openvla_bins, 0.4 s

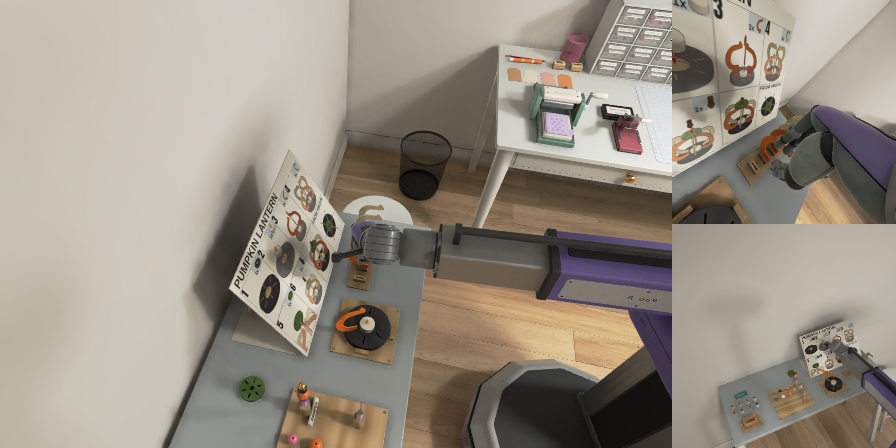R 56 73 1104, -2 60 80, -13 -79 60, 15, tips 15 33 122, 23 63 123, 6 63 123, -8 31 76, -18 31 68. Base. Camera 1070, 1 -63 -78

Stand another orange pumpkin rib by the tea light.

134 115 172 123 160 169 42 128 128 128 128 128 128 128 128 128 128 128 129 128 128 129 128 128 128
